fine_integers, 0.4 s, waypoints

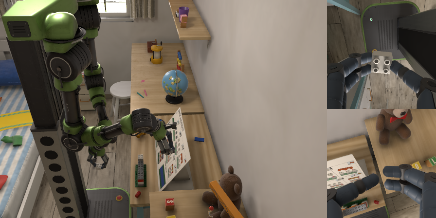R 455 -284 413, 50 -18 -85, -23 -97 7, 6, tips 0 -12 129, 12 11 130, -12 11 131. L 83 -32 62, -1 -2 -100, -99 17 1, 25, tips 0 21 144, 12 -21 146, -12 -21 146. Base. Camera 320 -1161 1305, 8 79 -61, 100 -9 2
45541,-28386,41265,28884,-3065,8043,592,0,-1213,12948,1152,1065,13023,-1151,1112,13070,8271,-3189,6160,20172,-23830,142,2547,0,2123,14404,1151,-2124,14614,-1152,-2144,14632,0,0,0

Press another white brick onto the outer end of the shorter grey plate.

45490,-28451,41272,28879,-3062,8042,625,0,-1205,12982,1152,1117,13060,-1152,1137,13085,12369,-5040,7383,20557,-23615,174,1079,0,111,13599,1152,-141,13828,-1151,-248,13933,11,8,-2
